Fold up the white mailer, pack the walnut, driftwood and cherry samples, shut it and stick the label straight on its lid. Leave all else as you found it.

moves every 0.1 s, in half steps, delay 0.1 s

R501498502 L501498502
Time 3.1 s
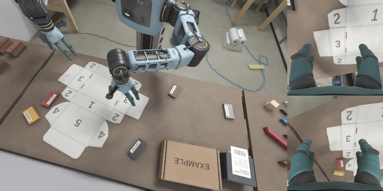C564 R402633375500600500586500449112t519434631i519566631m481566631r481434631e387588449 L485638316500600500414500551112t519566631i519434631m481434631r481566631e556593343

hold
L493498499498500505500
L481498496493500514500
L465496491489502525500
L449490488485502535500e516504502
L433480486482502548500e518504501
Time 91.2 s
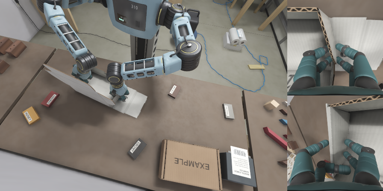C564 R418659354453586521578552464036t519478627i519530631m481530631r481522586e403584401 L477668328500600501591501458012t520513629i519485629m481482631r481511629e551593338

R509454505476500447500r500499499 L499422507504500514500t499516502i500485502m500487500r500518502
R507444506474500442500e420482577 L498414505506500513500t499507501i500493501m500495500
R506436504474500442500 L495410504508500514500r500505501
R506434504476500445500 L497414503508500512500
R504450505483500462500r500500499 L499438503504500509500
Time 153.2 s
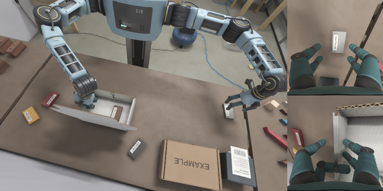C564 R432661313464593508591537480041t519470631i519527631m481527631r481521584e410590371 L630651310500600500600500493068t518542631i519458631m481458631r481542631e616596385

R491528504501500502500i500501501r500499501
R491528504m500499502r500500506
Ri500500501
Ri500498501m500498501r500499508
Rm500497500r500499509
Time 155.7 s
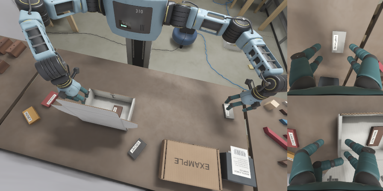C564 R424645314500600500597500477060t519461631i519537631m481537631r481488625e389586385 L630651309500600500600500493068t518542631i519458631m481458631r481542631e616596385

R340518530500510500500r500480503
R340518530500510500500
R341518531501510502500
R349516530501510502500
R394512523
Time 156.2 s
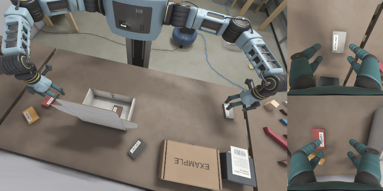C564 R390649320501600500595499470068t519458631i519542631m481541631r481459631e379590397 L630651310500600500600500493068t518542631i519458631m481458631r481542631e616596385

R445506514
hold
hold
hold
hold
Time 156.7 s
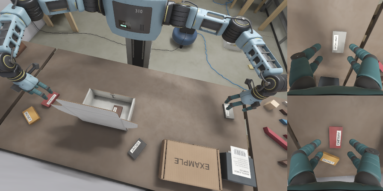C564 R380651322500600500595500468068t519458631i519543631m481541631r481458631e378591398 L630651310500600500600500493068t518542631i519458631m481458631r481542631e616596385

hold
hold
R500500500
hold
hold
R501500502
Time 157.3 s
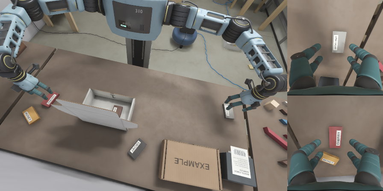C564 R380651321500600500595500468068t519458631i519543631m481541631r481458631e378591398 L630651310500600500600500493068t518542631i519458631m481458631r481542631e616596385

hold
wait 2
R499532503500504500500 L510532502500504500500
R498564505500506500500 L519562503500508500500
R498580505e502520495 L522580501500510500500
R499576503500504500500 L518576501500508500500
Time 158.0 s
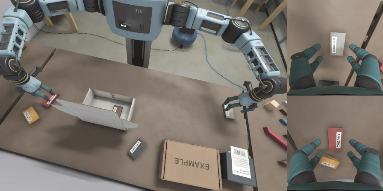C564 R380659322500600501594500465068t519458631i519543631m481541631r481458631e378594397 L633659310499600500599501490068t518542631i519458631m481458631r481542631e615597384

R499564503 L510564502
R499552503 L503550503
R499532503 L501530502
hold
L499502503
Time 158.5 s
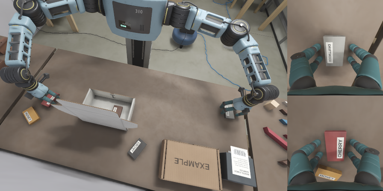C564 R380669322500600501593501464068t519458631i519543631m481541631r481458631e378596396 L634669309500600501599500488068t518542631i519458631m481458631r481542631e614599382

hold
hold
hold
Rt500513501i500489500m500487501r500511500 Lt500489500i500512500m500512500r500488500
hold
Rt500512500i500489499m500488500r500511499 Lt500489500i500512500m500512500r500488500
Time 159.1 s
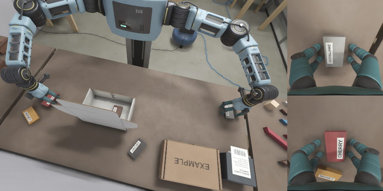C564 R380669322500600500593501464058t519464631i519538632m481536631r481463632e378597396 L634669309500600500599500488058t518537632i519463631m481463631r481537631e614599382

Ri500489500m500495500 Lt500498500i500502500m500502500r500498500
Rt500500499i500499500m500500499r500502500 Lt500490498i500514497m500514497r500485497
Rt500512497i500483496m500481495r500517496 Lt500479493i500532489m500532489r500468489
Rt500524492i500466488m500464486r500534488 Lt500469488i500545478m500545478r500455478
Rt500532487i500454477m500454476r500545477
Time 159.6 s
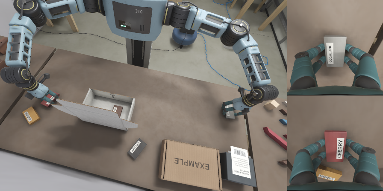C564 R380669322500600500593501464044t519471631i519531631m481530631r481470631e378597396 L634669309500600500599500488043t518529631i519470631m481470631r481529631e614599382

Ri500455478 Li500545478m500545478
Rr500544479 Lt500472489i500544478r500458479
Rr500543479 Lm500544478
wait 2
R499450503 L498450501
R501402502 L496402502
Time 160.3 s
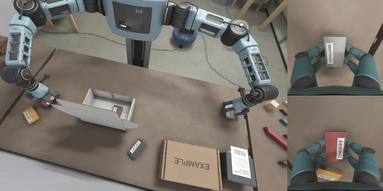C564 R380668321500600501593501464042t519472630i519531631m481529631r481471631e378596396 L634668309500600500599500487042t518528630i519470631m481470631r481528631e614599382

R503370503 L481368502
R509372505500498500500 L458370504
R518406505500496500500 L417402500500502500500
R526444504t499529489m500455477 L377442498
R530476504500494500500 L350472497500504500500e496490495
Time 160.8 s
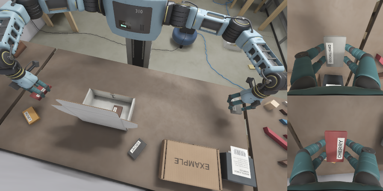C564 R383645322499600500594500466042t519472630i519531631m481529631r481471631e378589399 L622645309500600500599500487042t518528630i519470631m481470631r481528631e616596385

R533488505500494500500 L339488497e492486482
R535494504500494500500 L335492499500504500500e486478473
R535496504501494497500 L333494500
R535496504501494497500 L333494500501504502500
R535496504499494498500 L333496498
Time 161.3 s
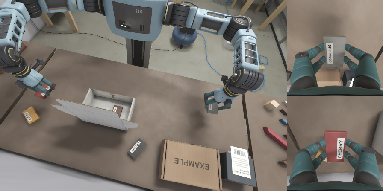C564 R390643322500600500595500470042t518472630i519531631m481530631r481471631e378588398 L588643307501600499599499484042t518528630i519470631m481470631r481528631e613592380

R535496504500494500500 L333496498
R535494504500494500500 L333496498501502502500
R536494506500494500500 L333496500501504502500
R539494504500494500500 L333496500t500473490e425464426
R550496500500494500500 L333496500e415466426
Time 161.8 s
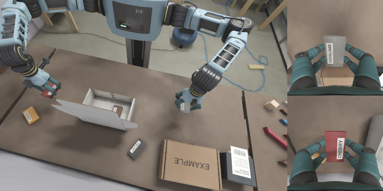C564 R398642323499600500597501474042t518472630i519531631m481530631r481471631e379587397 L552642306502600500598499482042t518528630i519470631m481470631r481528631e601585365

R567496494500494500500 L340496499500502504500e407470430
R598496480499494498500 L375498499
R629496469 L415498501499502503500
R650498459500496500500e573486424 L457500502
R658500456e590488416
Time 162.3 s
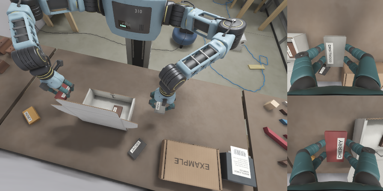C564 R420642318500600500598500478042t518472630i519531631m481530631r481471631e387585387 L528642306501600500598499481042t518528630i519470631m481470631r481528631e587581355

R660500455500498500500e601492418 L496500502
R653504456499498498500
R633524460
R604548467
R563574479
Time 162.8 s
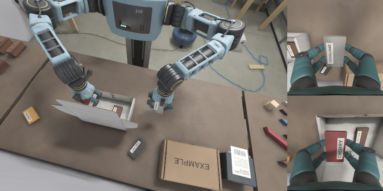C564 R450646308499600501598501479042t518472630i519531631m481530631r481471631e408586372 L528642305500600500598500481042t518528630i519470631m481470631r481528631e586581354

R527590488
R506592495
R498588496
R497572499
R496556502
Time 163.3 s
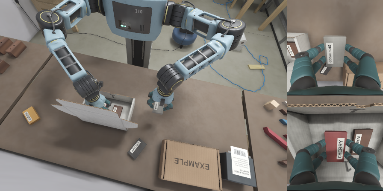C564 R454664306500600501598500479042t518472630i519531631m481530631r481471631e413595369 L527642305500600500598500481042t518528630i519470631m481470631r481528631e587581354

R497534503
hold
R499504503
hold
hold
hold
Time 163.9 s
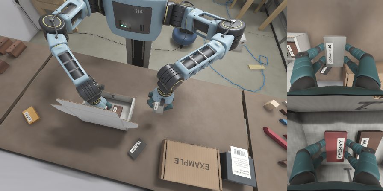C564 R454669306500600500598500479043t518472630i519531631m481530631r481471631e413597369 L527642305500600500598500481042t518528630i519470631m481470631r481528631e587581354

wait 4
R499498503t500515496i500475492m500475492r500523493
R499496503t500499500i500499500m500499500r500499500
R499494503t500498500i500502500m500502500r500498500
R499486503t500496500i500504500m500504500r500496500
R500448504t500491500i500509500m500509500r500491500
R500404504t500489501i500509500m500510500r500490500
R494372507t500493501i500505500m500506500r500494500 L495500502
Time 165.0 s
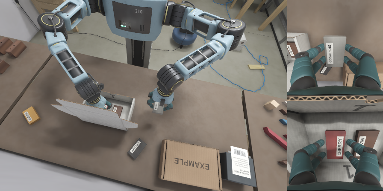C564 R454661306500600500598500479060t518462631i519539631m481538631r481462631e412593370 L527642305500600500598500481042t518528630i519470631m481470631r481528631e587581354

R484368514 L479500503
R451394528 L436500500
R416426542 L390498499500502500500
R387454555 L357500498
R376468560 L342500498
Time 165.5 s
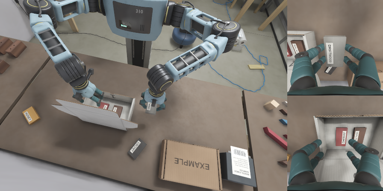C564 R442640312500600499598500479065t518460631i519540631m481540631r481460631e400584377 L513642305500600500598500481042t518528630i519470631m481470631r481528631e574580349

R375474562 L338500500
R378476561e422492576 L342502500
R384478558 L349512500
R396480553 L366526499
R428486539 L407554498
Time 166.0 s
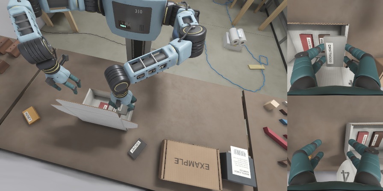C564 R417635324500600499598499479065t518460631i519540631m481540631r481460631e383582393 L480644304501600501598499480042t518528630i519470631m481470631r481528631e544584345

R461494522 L450578496
R488498508 L482586495
L498584495
L501568497
L503554501498502501500
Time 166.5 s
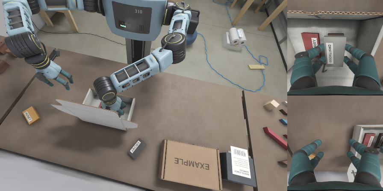C564 R412634326500600500598500479065t518460631i519540631m481540631r481460631e381583397 L473661302500600500598500480042t518528630i519470631m481470631r481528631e536593345

L502532504
hold
L503504501
hold
hold
hold
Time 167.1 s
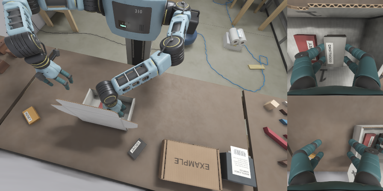C564 R411634326500600500598500479065t518460631i519540631m481540631r481460631e381583397 L473665302500600500598500479042t518528630i519470631m481470631r481528631e536595344

hold
hold
R505498502
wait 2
R503498501
hold
Lt500474491m500544477
hold
Lt500486497i500524493m500525493r500477493
L503498503t500499500i500499500m500499500r500499500
L503496503t500502500i500498500m500498500r500502500
L503494501t500504500i500496500m500496500r500504500
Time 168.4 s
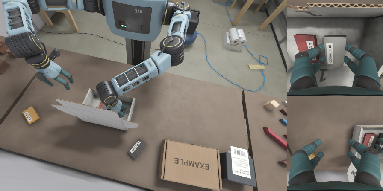C564 R412634326500600500598500479065t518460631i519540631m481540631r481460631e381583396 L473665303500600500598500479045t518530631i519468631m481468631r481530631e536595344

L503472501t500510500i500492500m500492500r500510500
L502432504t500510500i500491500m500491500r500511500
L502398505t500507500i500494500m500494500r500507500
L502378505t500502500i500498500m500498500
L502396505
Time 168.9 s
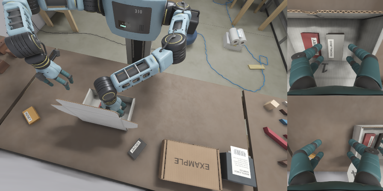C564 R412634326500600500598500479065t518460631i519540631m481540631r481460631e381583397 L473653303500600500598500480064t518540631i519460631m481460631r481540631e537588345

L503436503
L503474503
hold
hold
hold
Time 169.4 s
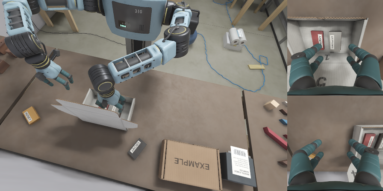C564 R412634326500600500598500479065t518460631i519540631m481540631r481460631e381583396 L473643303500600500598500479064t518540631i519460631m481460631r481540631e537585346

hold
hold
hold
L505500502
hold
L505498502
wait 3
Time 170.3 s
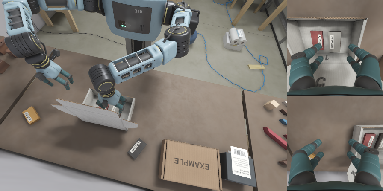C564 R412634326500600500598500479065t518460631i519540631m481540631r481460631e381583397 L473642303500600500598500479064t518540631i519460631m481460631r481540631e537584346

R508474494500472500500t500512500i500488500m500488500r500512500 L540468497500526500500t500488500i500512500m500512500r500488500
R513450485500446500500 L576436493500552500500e565464499
R519430478500426500500t500512500i500488500m500488500r500512500 L604410489500572500500t500488500i500512500m500512500r500488500
R523426477498420501500t500511500i500488500m500488500r500511500 L613404489501580502500t500490500i500512500m500512500r500488500
R520426476498420501500t500508498i500488497m500488497r500512498 L613402489502582499500t500493499i500511498m500511498r500489498
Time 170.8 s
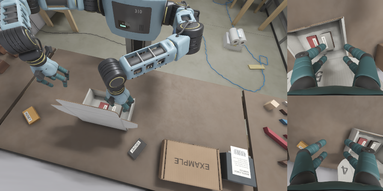C564 R414625323500600500599500516037t518474631i519527631m481527631r481473631e384580393 L488630301500600499585500447037t518526631i519473631m481473631r481527631e551578346

R519428474498418501500t500504500i500496500m500496500r500504500 L609404489500582500500t500497500i500504500m500504500r500496500
R519432463495414502500t500507498i500490497m500490497r500509498 L598410478496588500500t500493498i500511497m500512497r500489497
R521442449487406501500t500515495i500479492m500479492r500520492 L581420466488594503500t500484495i500524491m500524491r500477491
R522466427475406502500t500504499i500494499m500494499r500506499 L540448443479596507500t500497500i500505499m500505499r500495499
R522490407463406501500t500495502i500507502m500507502r500494502 L497480425468594512500t500505503i500493503m500492503r500508503
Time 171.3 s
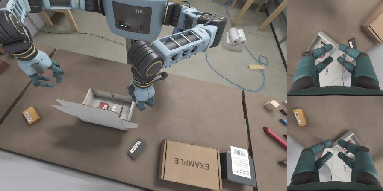C564 R418611313501600494568504573004t518488628i519509626m481508626r481491626e392576386 L506612295496600494534496406003t519512628i519493626m481493626r481508626e564574348

R519510395456412500500i500513505m500513505 L462504414462590517500t500509503r500513505
R515516397455420498500t500494502i500509503m500509503 L449516415462580517500i500491503
R510514430467444499500 L460512439471556513500
R506506464r500498501
Lm500499500
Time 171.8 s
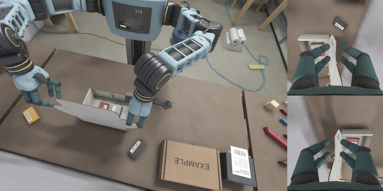C564 R422614295511596473525524594026t518479631i519521631m481521631r481480631e395580382 L499614279479596479485476404025t518521631i519480631m481480631r481520631e561578346

hold
hold
hold
hold
L501500502
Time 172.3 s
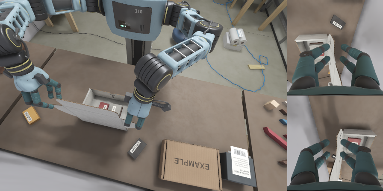C564 R422614294511595471524526594026t518479631i519521631m481521631r481479631e395580382 L498614279479595478485475404026t518521631i519479631m481479631r481520631e561578346

R500500504 L499500503
hold
hold
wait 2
R504518500502500499500t500505500i500495500m500495500r500505500 L496520502t500496500i500505500m500506500r500495500
R508538499 L492540501502500499500
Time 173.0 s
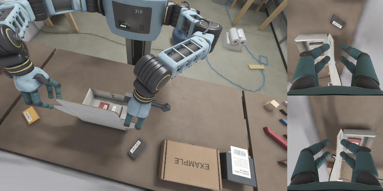C564 R422614294511595471524526594026t518479631i519521631m481521631r481479631e395581382 L498614279479595478485475404025t518521631i519479631m481479631r481520631e561579346

R510556498502500499500t500505500i500495500m500495500r500505500 L491556500t500496500i500505500m500506500r500495500
R510556498502500499500t500505500i500495500m500495500r500505500e501516493 L491556500503502501500t500496500i500505500m500506500r500495500
R506540499t500505500i500495500m500495500r500505500 L494540501t500496500i500505500m500506500r500495500
R505520502t500505500i500495500m500495500r500505500 Lt500496500i500505500m500506500r500495500
Rt500505500i500495500m500495500r500505500 L500506504500500500500t500496500i500505500m500506500r500495500
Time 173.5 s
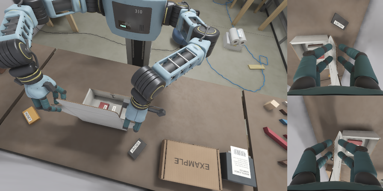C564 R423624293511596473525524594010t518487631i519513631m481513631r481486631e394584381 L496624278478596480484476404011t518514631i519487631m481488631r481513631e560583345

R502502504t500505500i500495500m500495500r500505500 Lt500496500i500505500m500506500r500495500
Rt500505500i500495500m500495500r500505500 Lt500496500i500505500m500505500r500495500
R502500504502504499500t500503500i500495500m500495500r500505500 L500502504502496499500t500496500i500505500m500501499r500499500
R506500513507528497500t500505498i500492497m500492497r500508497 L502502514506472499500i500501499m500500499
R511500524513556494500t500516491i500476486m500477486r500524486 L501502526513444501500t500490495i500516491m500519490r500482491
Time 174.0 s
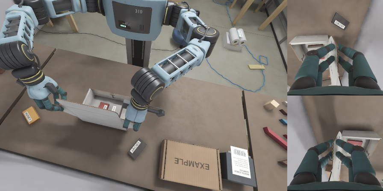C564 R423625294511596473526523594000t518492632i519508632m481508632r481491632e394584381 L496625279479596480486477404001t518510631i519493632m481492632r481509632e560583345

R514502531513574490500t500526483i500465473m500464473r500536473 L500502535517426503500t500480488i500530480m500533478r500468479
R517502534513582485500t500528481i500462469m500462468r500538469 L499500538518418507500t500473482i500538469m500541466r500460468
R519502533513584481500 L496500539519416513500i500536470m500540467e506486504
R523502531511584475500i500464470 L493502538519416518500i500536471r500462469
R524502529507582473500t500526482r500536470 L491504535519418522500t500475483
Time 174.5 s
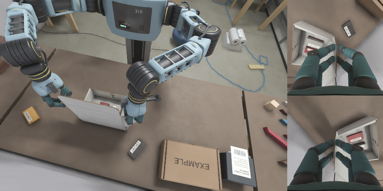C564 R426625300507597478573510567000t518494630i519506630m481506631r481494630e393582383 L496625285484597482540490409000t518508630i519495630m481494631r481506630e562580346

R525504526501582469500 L489504534516418526500
R528504523498580466500 L486504533514420531500
R529504520494580463500 L485506531511420535500
R530506517491578460500 L484506527507422541500
R527506516487572462500t500525484i500462469m500462468e466506537 L483506525503426540500
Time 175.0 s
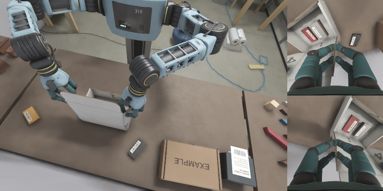C564 R432626304515595471598489514000t518495629i519507631m481507631r481495630e387583388 L493626292475595480584511447000t518507629i519495630m481494631r481506630e570580348

R521510523478550470500 L491512528492450536500t500476485i500537469m500541465r500463470
R516516530470526481500i500462468r500535472 L499516533481474530500
R512522536463506490500 L506522537471494524500
R508524538461498496500 L508526538466502522500
R507528536460494498500 L509528535464506518500
